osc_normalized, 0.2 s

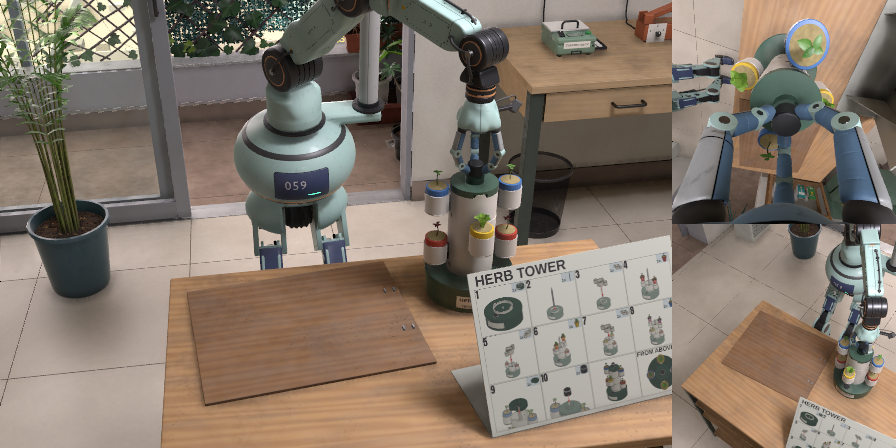R 515 319 320, 0 0 -100, 97 -23 0, 26, tips 0 -20 146, 19 11 146, -18 11 146. Base. Camera 2030 -200 1142, -85 12 -52, 16 99 -2

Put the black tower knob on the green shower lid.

[0.003, 0.003, 0.000, 0.011, -0.009, -0.627, 0.84, 0.000, 0.000, 0.000, 0.000, 0.000, 0.000, 0.000, 0.000, 0.000, 0.000, 0.000, 0.000]
